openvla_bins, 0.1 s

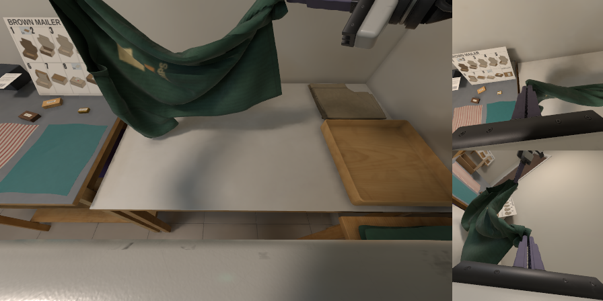R 128 -300 309, -75 -48 45, 37 -87 -32, 4. L -360 -360 301, 0 5 100, 100 0 0, 2. Base. Head 0 56. Camera 1357, 0 -56 -83

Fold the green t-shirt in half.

126 129 126 119 118 133 0 128 128 128 128 128 128 0 128 128 128 128 128
